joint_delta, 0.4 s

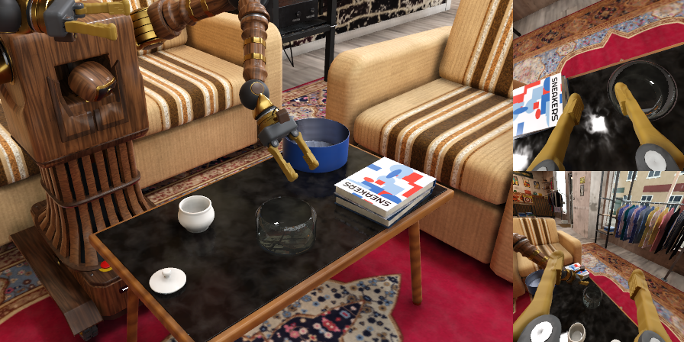R joints 146 48 61 126 28 17 109, 455 -38 948, 65 76 -7, 75 -65 -14, 100. L joints 120 32 30 97 42 33 100, 639 275 581, 74 5 -67, 0 -100 -7, 51. Torso joints 19. Camera 1381 -459 1189, -67 54 -51, 64 77 -2

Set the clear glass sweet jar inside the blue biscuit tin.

R500500500500500499500500 L456409474395628454443489
